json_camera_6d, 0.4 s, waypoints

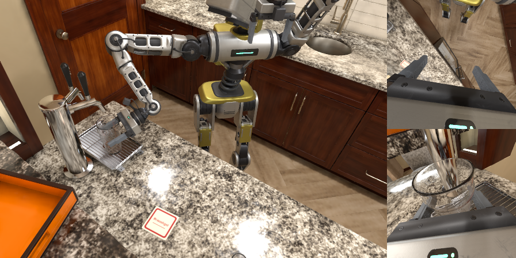R -333 28 1073, -82 54 -17, -52 -61 60, 81. L 248 -304 928, -4 72 69, 99 -9 15, 110. Camera 881, 4 -72 -69
{"right": {"position": [-0.333, 0.028, 1.073], "rotation": [-0.222, -0.580, -0.784, -0.524, -0.607, 0.598], "gripper": 0.081}, "left": {"position": [0.248, -0.304, 0.928], "rotation": [-0.167, -0.689, 0.705, 0.985, -0.086, 0.149], "gripper": 0.110}}

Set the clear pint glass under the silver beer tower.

{"right": {"position": [-0.333, 0.030, 1.074], "rotation": [-0.221, -0.581, -0.784, -0.524, -0.607, 0.598], "gripper": 0.071}, "left": {"position": [0.249, -0.304, 0.928], "rotation": [-0.167, -0.690, 0.705, 0.985, -0.087, 0.149], "gripper": 0.110}}
